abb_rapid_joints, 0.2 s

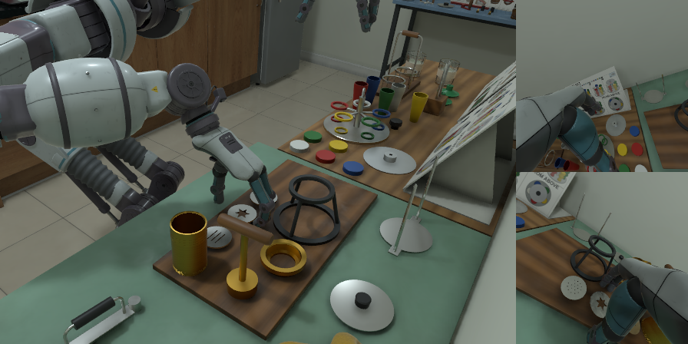R joints -36 86 69 137 50 -74 71, 573 -441 37, 3 -1 -100, 93 -38 3, 89, tips 21 3 153, 33 113 155, 9 113 154. L joints 150 19 -81 103 79 -98 82, 683 -120 344, 0 0 -100, -100 0 0, 119, tips 22 14 152, 30 -130 154, 6 -130 154. Torso joints 271. Camera 740 -1087 556, -17 82 -55, 97 24 6
T_ROB_R: MoveAbsJ [-35.6,86.0,69.2,137.1,50.4,-74.0,71.3], vmax, fine, tool0;
T_ROB_R: g_MoveTo 89.2;
T_ROB_R: Set_thumb [21.3,3.3,153.3];
T_ROB_R: Set_index [33.4,112.9,154.8];
T_ROB_R: Set_middle [8.7,112.7,154.5];
T_ROB_L: MoveAbsJ [150.1,18.7,-80.5,102.9,78.6,-97.7,82.4], vmax, fine, tool0;
T_ROB_L: g_MoveTo 119.0;
T_ROB_L: Set_thumb [21.5,13.6,151.9];
T_ROB_L: Set_index [29.9,-129.6,153.6];
T_ROB_L: Set_middle [5.8,-130.2,154.5];
Set_torso [270.6];

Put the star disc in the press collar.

T_ROB_R: MoveAbsJ [-35.9,86.0,68.6,137.1,49.6,-73.4,71.8], vmax, fine, tool0;
T_ROB_R: Set_thumb [21.4,3.0,153.2];
T_ROB_R: Set_index [33.7,112.5,154.8];
T_ROB_R: Set_middle [8.7,112.4,154.5];
